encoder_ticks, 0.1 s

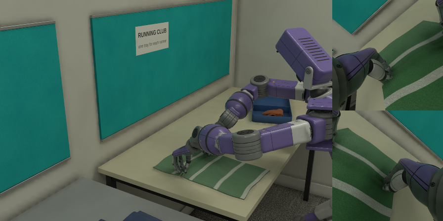R joints 123 14 -109 93 52 -75 102, 577 15 18, 0 0 -100, 98 -20 0, 2, tips 15 34 126, 21 51 126, 4 51 126, -13 48 122. L joints 117 51 -101 94 59 -46 46, 617 210 18, 1 0 -100, -98 20 -1, 2, tips 15 -35 126, 21 -52 126, 4 -52 127, -13 -48 122. Torso joints 345. Base. Camera 57 1559 823, 40 -85 -34, -91 -42 -2
3452,2205,804,3104,2637,1195,3207,2,15,34,126,21,51,126,4,51,126,-13,48,122,3384,2630,899,3122,2719,1522,2574,2,15,-35,126,21,-52,126,4,-52,127,-13,-48,122,345,0,0,2048

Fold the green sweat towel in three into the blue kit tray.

3448,2204,801,3101,2635,1196,3208,1,16,51,121,20,43,123,4,48,124,-12,47,122,3380,2630,897,3118,2720,1523,2573,0,17,-63,115,19,-36,119,5,-44,122,-13,-47,122,345,0,0,2048
